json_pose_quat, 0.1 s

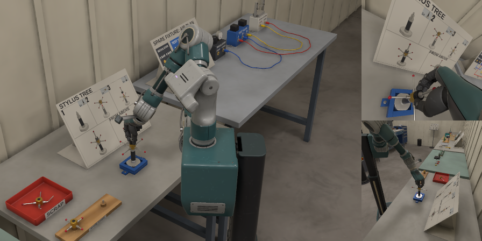R 333 -459 140, 0 1 -100, 52 -86 -1, 16, tips 15 30 124, 23 61 125, 7 61 125, -10 43 56, -22 42 51. Base. Camera 73 1217 1314, 3 -84 -54, -100 -4 1
{"arm": {"position": [0.333, -0.459, 0.140], "rotation": [0.005, -0.963, -0.268, -0.003], "gripper": 0.016, "thumb": [0.015, 0.030, 0.124], "index": [0.023, 0.061, 0.125], "middle": [0.007, 0.061, 0.125], "ring": [-0.010, 0.043, 0.056], "little": [-0.022, 0.042, 0.051]}, "base": [0.000, 0.000, 0.000]}

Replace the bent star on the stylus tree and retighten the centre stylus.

{"arm": {"position": [0.334, -0.457, 0.139], "rotation": [0.005, -0.987, -0.159, 0.004], "gripper": 0.017, "thumb": [0.014, 0.029, 0.124], "index": [0.023, 0.062, 0.125], "middle": [0.007, 0.062, 0.125], "ring": [-0.010, 0.042, 0.056]}}
